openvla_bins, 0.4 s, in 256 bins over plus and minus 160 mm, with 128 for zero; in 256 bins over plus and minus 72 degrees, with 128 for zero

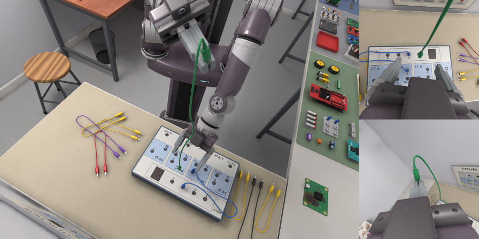R 44 -95 336, 44 87 -23, -89 46 7, 3. L 25 131 687, -45 80 39, -78 -57 25, 89. Base. Camera 806, 12 -55 -83

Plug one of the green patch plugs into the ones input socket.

127 128 128 128 128 128 0 128 128 128 128 128 128 243 128 128 128
